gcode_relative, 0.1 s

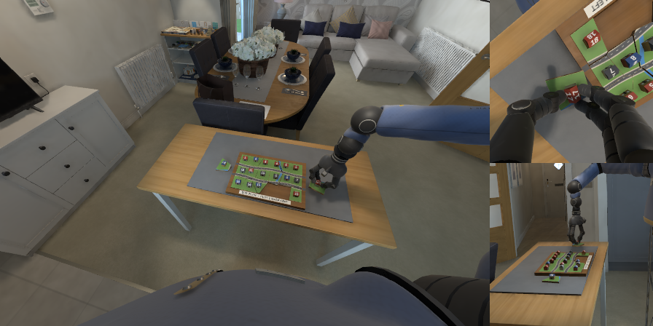R 559 -378 95, 4 5 -100, 80 59 6, 16, tips 0 -20 177, 15 20 179, -15 17 178. Base. Camera 132 -10 766, 64 -1 -77, -2 -100 -1

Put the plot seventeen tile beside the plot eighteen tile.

G91 G1 X-0.6 Y12.5 Z0.2 A0.4 B-0.3 C7.6 S13.5
